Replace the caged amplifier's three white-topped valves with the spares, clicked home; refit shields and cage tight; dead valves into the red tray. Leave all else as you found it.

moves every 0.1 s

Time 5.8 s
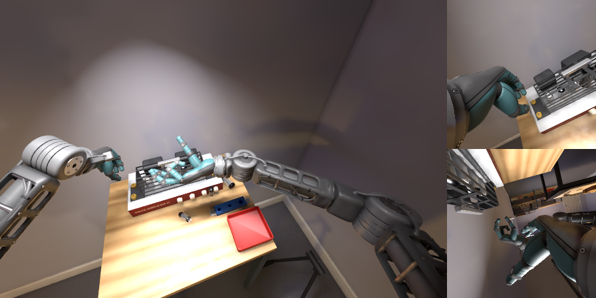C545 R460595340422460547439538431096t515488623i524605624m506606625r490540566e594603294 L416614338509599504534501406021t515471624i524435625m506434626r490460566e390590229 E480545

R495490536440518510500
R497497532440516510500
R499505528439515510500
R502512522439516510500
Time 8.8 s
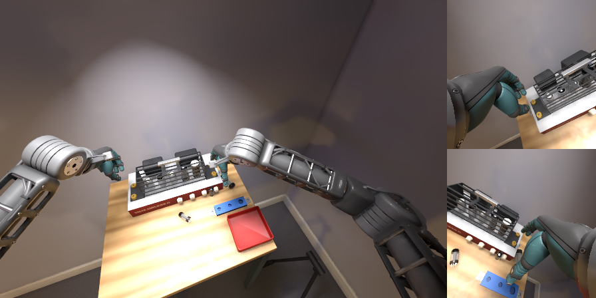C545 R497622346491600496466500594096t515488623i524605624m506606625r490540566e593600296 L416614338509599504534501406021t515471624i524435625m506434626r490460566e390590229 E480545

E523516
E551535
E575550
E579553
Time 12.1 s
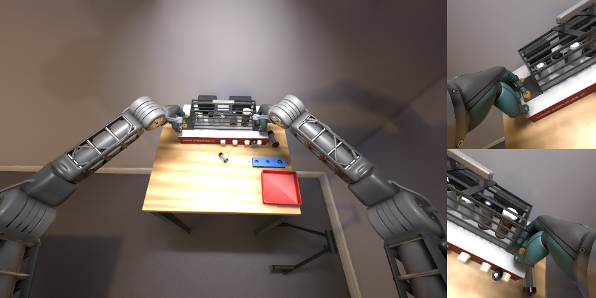C559 R538645363489599498504502600022t515528624i524565625m507565625r490540566e597602266 L457642361511599501497501400025t515471624i525428626m507435625r490460566e393597264 E501559

R508501505m500499500 L504505524i498512498m500500501
R514500500m500501500 L515499520i499504499
R515500502t497501500 L514498507i501498501m500499501
R514501503 L512498500i501496501
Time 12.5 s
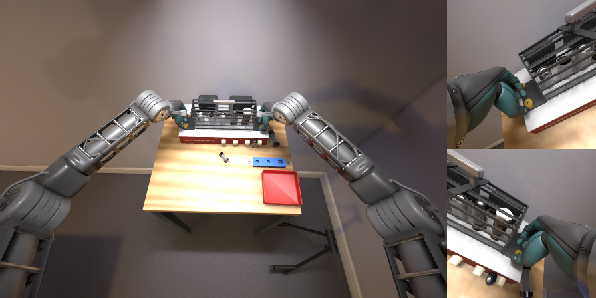C559 R541645365489599498504502600027t520523625i524565626m507564625r490540566e598602266 L459643367511599499497500400021t512473624i523438625m507435626r490460566e400597269 E501559

R514502502t493507499 L515498501
R513501489t494509498 L515497504t505498500
R509500475t497509498 L512498503t508494500
R500500478t501501500e515501490 L506499489t508490499
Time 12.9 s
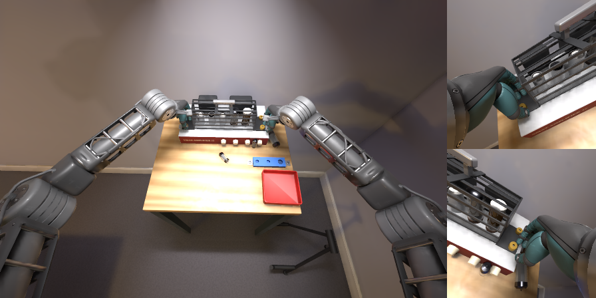C559 R545645360489599499504502600020t513530624i524566626m507565625r490540566e604603262 L464643368511599499497500400028t514478625i524435625m506436625r490460566e402597271 E501559

R490499492 L499500475t504490499
R483499500 L491501478t500497500
R479498500t501499500i501498499 L486501490t498501500
R476498499t501499500 L483503496t497502500m499508498
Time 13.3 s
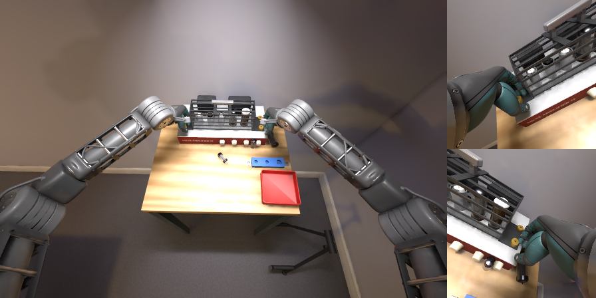C559 R543645359490600499505502600024t514529624i522571627m507565625r490540566e603603262 L463642361512599500497501400024t517470624i524435625m508427627r490460566e396598266 E501559

R476499499i501493498 L479504496t498502500m498510497
R485501510i500490498 L481504495m498512496e490496495
R493502520i500494499 L484506497499499501500i498506499m499509497
R501502516i500499500m500496499 L492506511i497509498m500501500
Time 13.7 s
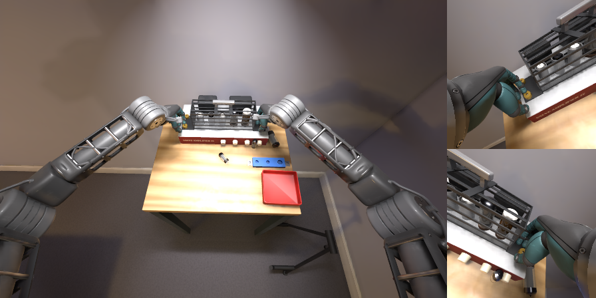C559 R538644363489599498504502600021t515528624i524563625m507566625r490540566e597602267 L457641361512599501497502400022t515472624i526430626m505438624r490460566e393597265 E501559

R509501505i500502501m500499500 L503507524i497508498m501497501
R514501500 L514501520i499503499
R515501502 L514498508i500499501
R514502504t494503499m500501500 L513498500i501498501
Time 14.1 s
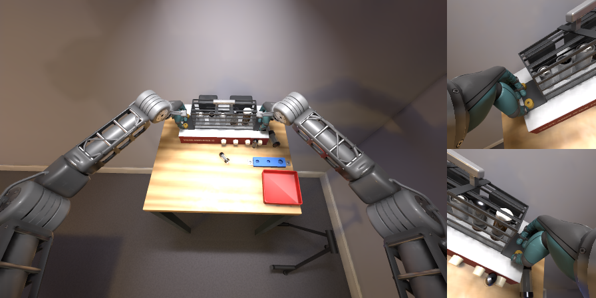C559 R541645365489599498504502600027t520523625i524565626m507565625r490540566e598602266 L459643368511599500498500400023t512474624i523437625m506435625r490460566e400597269 E501559

R515502502t493506499 L515498501
R514500489t493509498 L515497504t506497500
R509499475t496509498 L511497503t507493499
R499501478t501502500e515501490 L506499489t507489499
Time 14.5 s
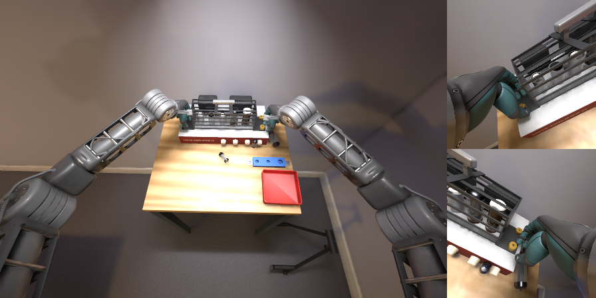C559 R545645360489599499504502600021t512530624i524565626m507566625r490540566e604603262 L464642368511599500497500400027t515477625i524435625m506435625r490460566e402597271 E501559

R490500492t502499501 L499500475t503490499
R483499500t503498501 L491501478t500498500
R479498500 L486501489t498502500
R476498498i501497499 L482503496m499507498
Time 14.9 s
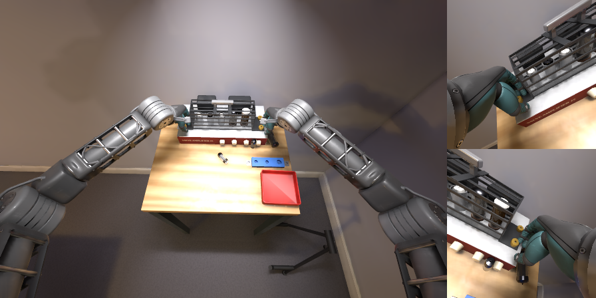C559 R543644359490600499505501600025t515529625i523572627m507566625r490540566e603603263 L463642361511599501497501400023t517469624i524435625m508427627r490460566e396598266 E501559

R477500499i501492498 L479504497t498502500m498510497e490496495
R486501510i500490498m500498500 L481504495m498512497
R493502521i500493498m500494499 L483506497m499509498
R502502516i500499500m500495499 L492507511i497508499m500501500
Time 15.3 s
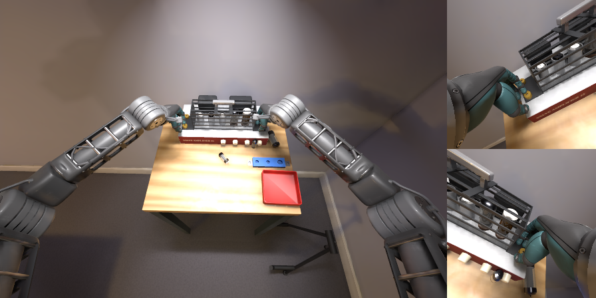C559 R538644363489599498504502600021t515529625i524563625m506566625r490540566e597602267 L457641361512599501497502400022t515471624i526430626m505438624r490460566e393597265 E501559

R509501505i500502501m500499500 L503507524i497508499m501497501
R514501500 L514500519i499503499
R514500502t497500499 L514498507i500499500
R511501502t493503499i500501500 L513498501i501498500
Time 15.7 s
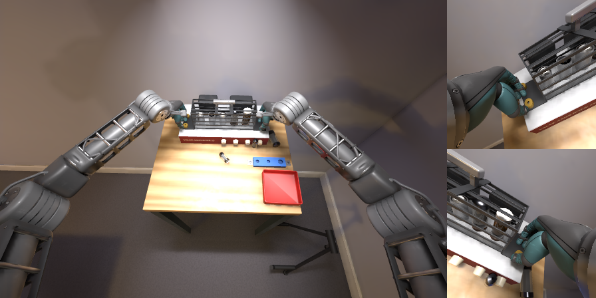C559 R541644365489599498504502600026t521524625i524565626m506565625r490540566e598602266 L459643367511599500498500400022t512473624i523437625m506435625r490460566e400597269 E501559

Rt492505499 L515498502t503498500
Rt492507499 L511498503t505497500
Rt495509498 Lt507493499
Rt497509498 Lt506491499
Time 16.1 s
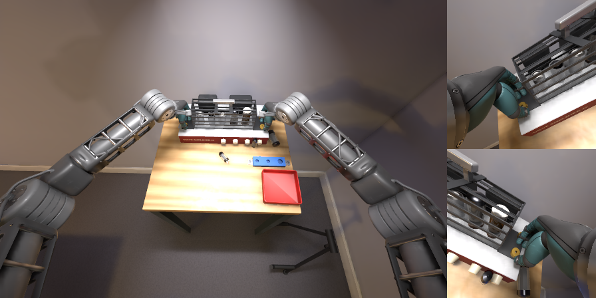C559 R542645365489599498504502600025t512525625i524565625m506565625r490540566e599602266 L463643367511599500498500400027t514478625i524435625m506435625r490460566e401597270 E501559

Rt500508498 Lt504490498
Rt501507499 Lt503489498
Rt503507499 Lm500499500
Rt504506499 Lt500490498
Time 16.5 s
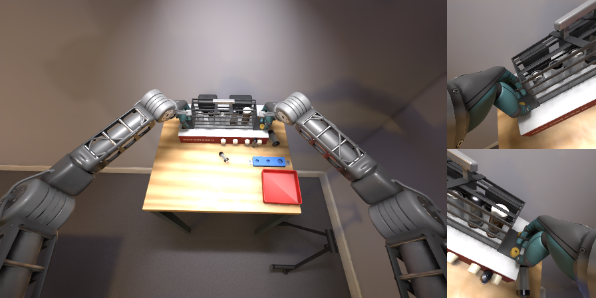C559 R543645365489599498504502600022t511528624i524565625m506565625r490540566e599602266 L463643367511599500498500400023t519474625i524435625m506435625r490460566e402597270 E501559

Lt499491498
Rt505506499 Lt498491498m500498501
R502498503 L501498504t497492498
R505499503t505505499 L504498504t496492498
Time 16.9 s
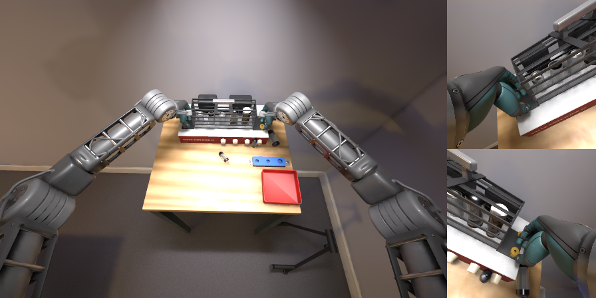C559 R543645365490599498504502600022t513529624i524565625m506565625r490540566e599602266 L464643368511599500498500400020t519471624i524435625m506436625r490460566e402597271 E501559

R507499491t505505499 L503498491t495493498
R506500475 L498499476t496495499
R499501476t501500500 L491502476t498501500
R491501489t499496501 L488503488t500506501m500501499e486497492
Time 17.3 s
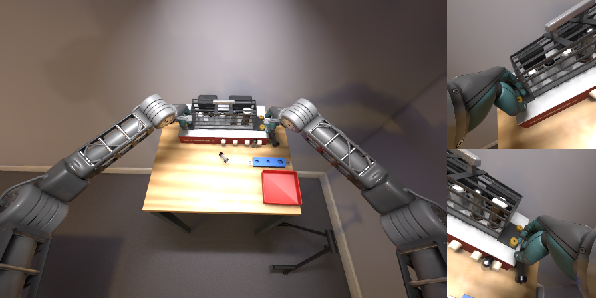C559 R546645358490599499504501600019t517533623i524569626m506565625r490540566e605603262 L464642361511599501497501400019t514465623i524435625m507426627r490460566e397598267 E501559

R484500499t498496501 L484504496t501507501m499509497
R480500498t498496501i500495499 L483504496t501505501m499512497
R478500496i500493499 L482505495m499512497
R480501498i500489498 L483506496m500510498
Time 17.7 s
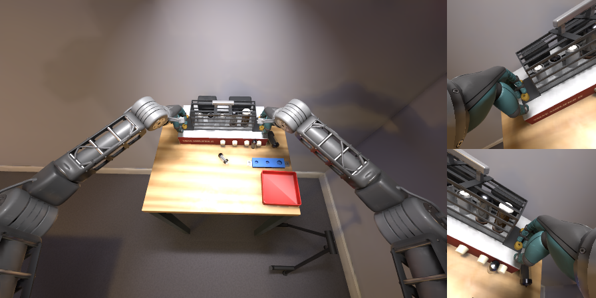C559 R541644359490600499505501600026t515529624i524572627m506567626r490540566e602604263 L458642361512599501497502400023t515471624i525431626m506436625r490460566e393597265 E501559

R486502509i499489498 L491508509i498506500m500501500
R492502520i499491498e484493513 L501507523i497506499m500497501
R501501518i500499500m501494498 L506506520i498502500m500496501
R509499508i500503501m500499500 L514499508i500499500
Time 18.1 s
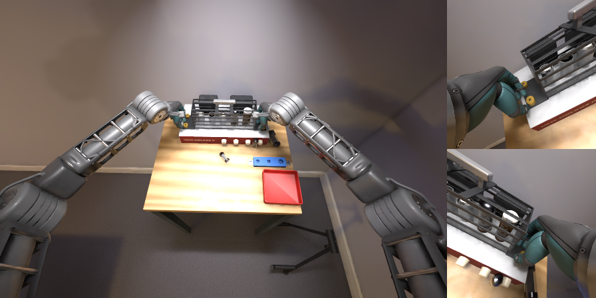C559 R538644365489599498504502600021t516527625i523561625m506565625r490540566e597601267 L458643367511599500497500400020t515472624i523437625m506436625r490460566e399597269 E501559

R513501500i500505501 L514499500
R514502500t497503499m500501500 L515499500i501498500
R515501504t495503499 L515498504t505498500
R515501504t494505499 L513498504t507495500
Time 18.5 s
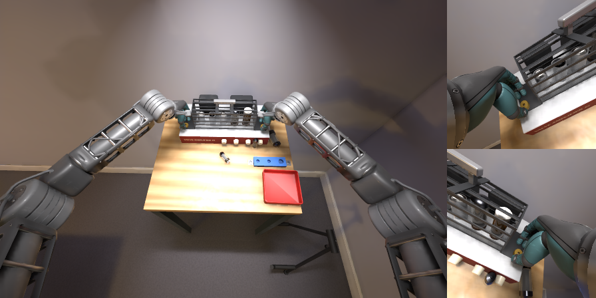C559 R542645365489599498504502600028t519522625i523565626m506565625r490540566e599601266 L463643367510599499498500400028t510478625i524435625m506435625r490460566e402597270 E501559

R514500491t494508498 L508498491t508491499
R509499476t497508498 L501498477t505490499
R499501476t500502500 L492501477t501497499
R490502489t502499501 L488502488t498501500
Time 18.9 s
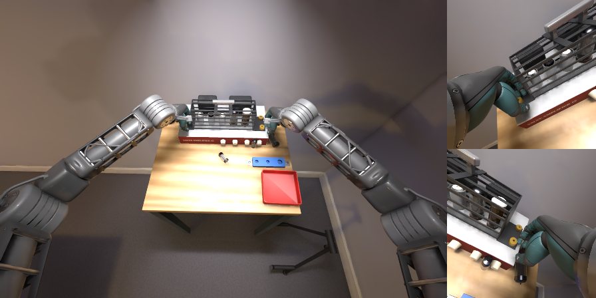C559 R546645358490599499504501600021t513531623i523567626m507565625r490540566e605603262 L464642361511599501497501400023t518469624i524435625m507427627r490460566e397598267 E501559

R484499500t502498501 L484504496e489497494
R480499499i501498499 L482505496m499511497
R477499497 L482505496m499512496
R478500498i501491498 L482506496m500511497
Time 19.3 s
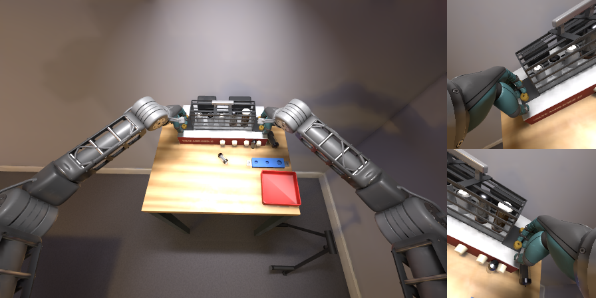C559 R541644359490600499505501600026t515529624i524573626m506567625r490540566e602603263 L459642361512599501497502400024t516471624i526429626m506435625r490460566e393597265 E501559

R486501509i500489498 L490506508i498508499m500503499
R492502520i500492499m501494499 L502507522i498508499m500498501
R502501518i500499500m500494499 L512503521m500496501
R510499509i500503501m500498500 L514497510i499500500m500497501
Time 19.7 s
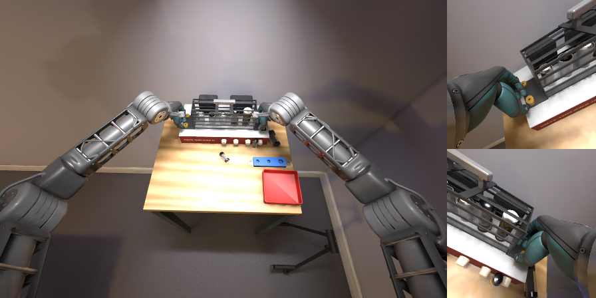C559 R538645365489599498504502600021t515527625i524562625m507565625r490540566e596602267 L458643367511599500497500400020t515472624i523437625m506436625r490460566e399597269 E501559

R512500501m500501500 L513498500i500498501
R514501501m500501500 L515498500t503498500
R516501504t495503499 L515498504t505497500
R516501504t494505499 L512498504
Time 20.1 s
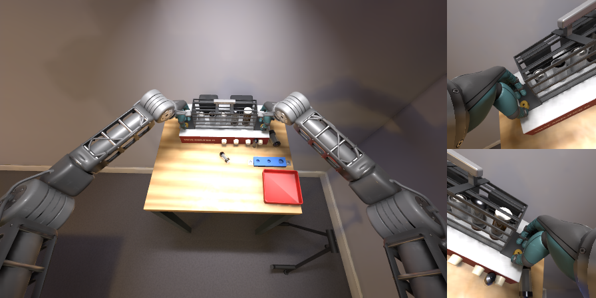C559 R542645365489599498504502600028t519522626i524565625m506565625r490540566e599602266 L463643367511599499497500400028t511478625i523435626m506435625r490460566e402597271 E501559

R513501491t494509498e516499491 L507498491t507491499
R507500475t497508498 L500499477t504490499e482500490
R499502475t501501500 L492502476t501497500
R491501489 L488502487t498501500
